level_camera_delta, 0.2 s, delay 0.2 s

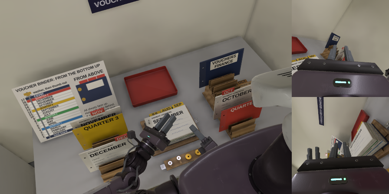R 119 883 446, -59 -7 81, 23 94 25, 16. L 22 770 439, 63 -16 76, 61 -51 -61, 25. Base. Camera 1034, -7 82 57, 100 9 0

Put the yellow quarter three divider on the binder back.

R427455513533447468500 L480506467513469442500 B500500500
